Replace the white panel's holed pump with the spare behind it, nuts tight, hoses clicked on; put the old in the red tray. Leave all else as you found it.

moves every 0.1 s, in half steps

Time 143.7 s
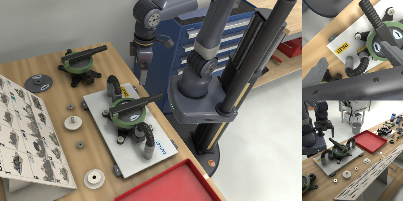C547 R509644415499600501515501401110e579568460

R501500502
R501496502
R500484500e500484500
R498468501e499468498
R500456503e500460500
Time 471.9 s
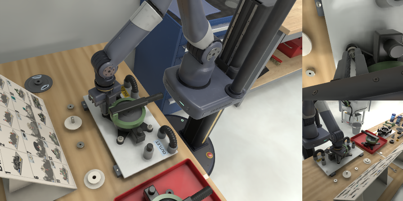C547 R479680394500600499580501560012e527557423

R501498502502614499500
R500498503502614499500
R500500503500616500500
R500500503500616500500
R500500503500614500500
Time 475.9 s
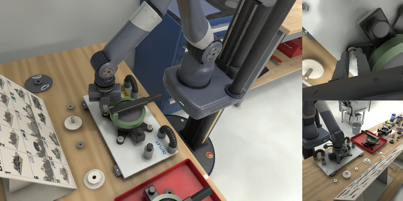C547 R479680394500600500596500526017e527557423

R501498502498384501500
R500498503498384501500
R500500503500384500500
R501500502500386500500
R501498502498384501500
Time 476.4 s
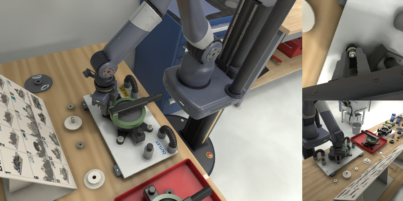C547 R479680394500600500520500598017e527557423

R501498502498394501483
R501498502500436500500
R501500502500476500500
hold
R500500503500508500500
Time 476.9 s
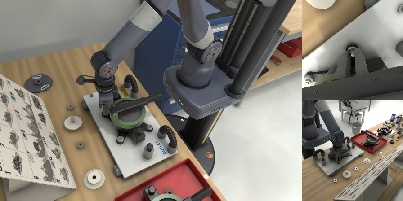C547 R479680394500600500480500598012e527557423

R500500503500550500500
R500500503500594500500
R500500503500616500500
R501500502500616500500
R501500502502616499500
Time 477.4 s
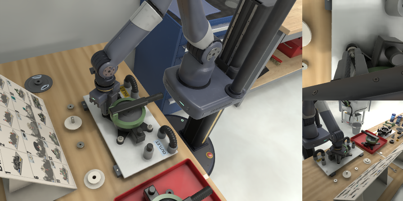C547 R479680394500600499558501581012e527557423

R501500502502616499500
R500500503502618499500
R500500503500616500500
R500500503500618500500
R500500503502618499500
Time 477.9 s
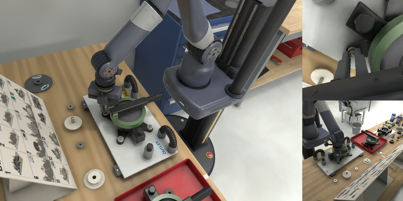C547 R479680394500600500597500474012e527557423

R500500503502616499500
R500500503500618500500
R500500503500616500500
R500500503500616500500
R500500503500618500500
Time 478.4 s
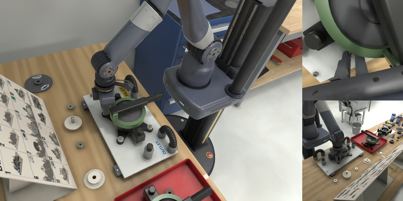C547 R479680394500600500520500402012e527557423

R500500503500618500500
R500500503500618500500
R500500503500616500500
R500500503500592500500
R500500503500570500500
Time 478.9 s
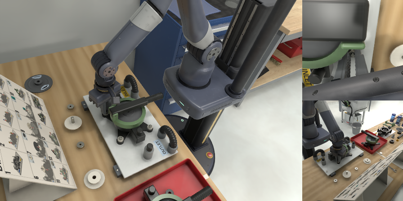C547 R479680394500600500429500429012e527557423

R500500503500550500500
R500500503500538500500
R500500503500526500500
R500500503500518500500
R500500503500510500500
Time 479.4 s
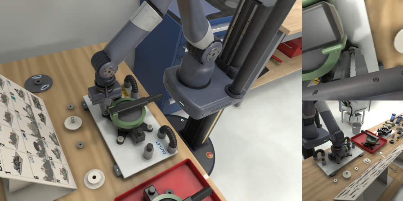C547 R479680394500600500413500451012e527557423

hold
hold
R500498503500502500510
R500498503500502500505
hold
hold
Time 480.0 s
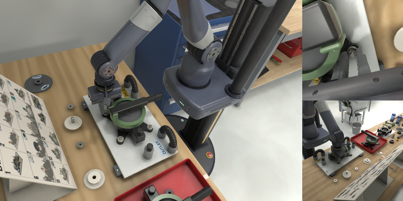C547 R479680394500600500412500453017e527557423

hold
hold
R501484502500498500500
R500472503500492500507
R493476511500472500500
R485488523500448500500
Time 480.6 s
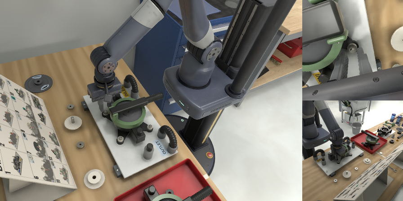C547 R479676395500600500417500444024e529556425

R477494532500424500500
R473498537500406500500
R473500540500400500500
R473500540498398501500
R471498541498398501500
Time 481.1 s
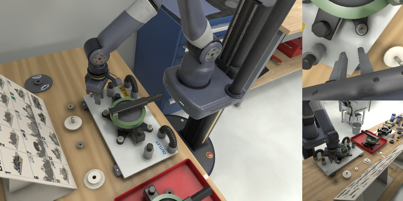C547 R471676405500600500487500401024e526556429

R471498541501398502500
R471500541501396502500
R473500540500398500500
R473500537500406500500
R478500530500420500500
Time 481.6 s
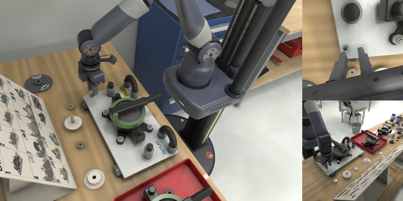C547 R464676414500600500566500425024e521558434

R488508520500448500500
R495516509500476503500
R498512504
R501502502500498500500
hold
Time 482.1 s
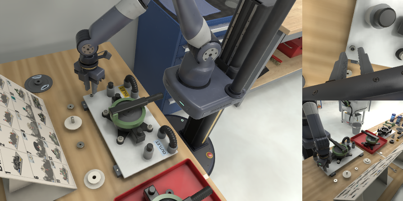C547 R462678418500600500587500451024e519559435

hold
R500510500500502500500
R498522501
R498526501500502500500
R501524502
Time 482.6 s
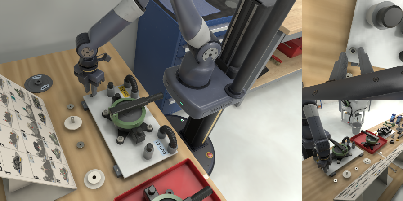C547 R461682418500600500587500450024e517561434

R501518502
R501512502
R501506502
hold
hold
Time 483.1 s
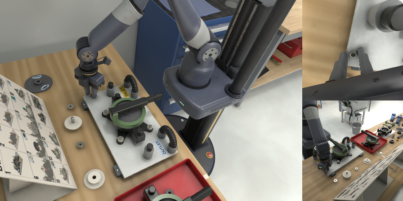C547 R461686418500600500587500450024e515563434

R503500500500500500485
hold
hold
hold
hold
R500498500500500500496
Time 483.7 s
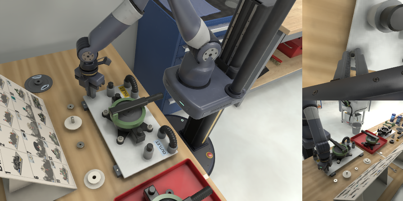C547 R461686418500600500587500450012e515563434

hold
hold
hold
R501482502
R501462502
R501434502
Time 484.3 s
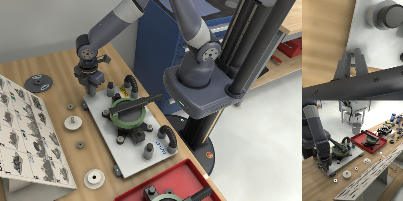C547 R461683418500600500587500450012e517561434

R503416500500498500500
R510424500500486500500
R522444498500470500500
R539472494500446500500
R555490492500422500500
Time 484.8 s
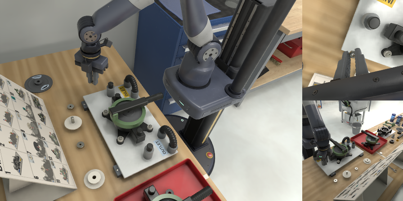C547 R466665417500600500596500471012e529553437

R565498489500408500500
R565500489500406500500
R568500489500402500500
R567500490499402498500
R567498490499402498500
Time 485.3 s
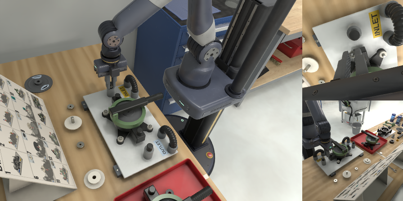C547 R482665414500600500587500550012e540547437

R567498490500404500500
R568500489498404501500
R565500489497402500500
R559500491499410498500
R552506491500422500500
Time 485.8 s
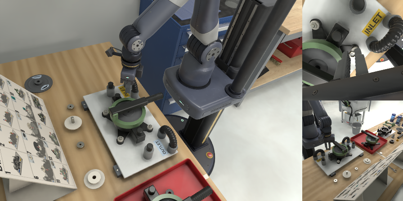C547 R500665411500600500514500599012e551543438

R535526495500448500500
R517546499500476500500
R506548501500492500500
R501538502
R501520502
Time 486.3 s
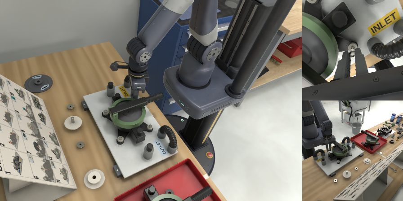C547 R506675410500600500480500598012e546546434

R501506502
hold
hold
R498502501
R498506501
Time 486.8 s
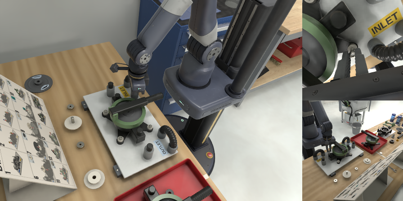C547 R506677410500600500481500598012e545546433

R498510501
R501508502
R501508502
R501508502
R498508501
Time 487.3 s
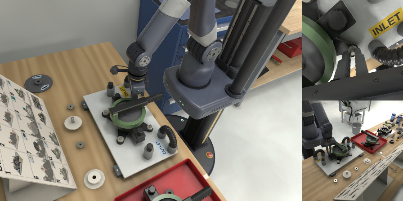C547 R506679410500600500481500598012e543547432

R498506501
R501506502
R500502503500498500500
hold
R500502503500500500500
hold
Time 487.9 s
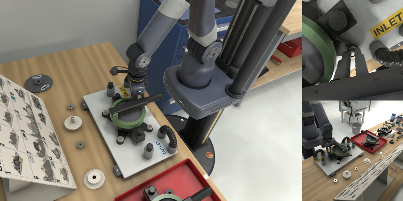C547 R506680410500600500480500598012e542547431

R500502503500526500500
R500502503500572500500
R500502503500606500500
R500502503502616499500
R500500503502614499500
